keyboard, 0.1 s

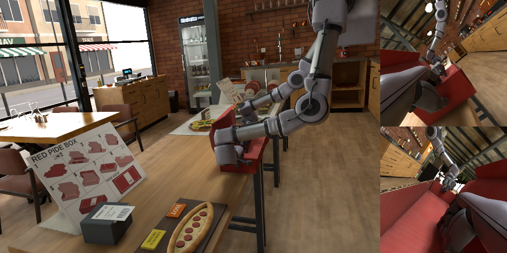R 223 526 1304, -19 89 -42, -40 -46 -80, 0, tips 21 44 80, 20 47 124, 5 43 74, -11 40 66, -27 37 60. L 155 499 1081, 12 88 47, -32 48 -82, 9, tips 13 -44 123, 22 -68 125, 5 -68 125, -12 -43 56, -28 -40 51. Base. Camera 1339, -3 27 96, 99 11 0

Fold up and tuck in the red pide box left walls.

L> w1 k2 j1 x9
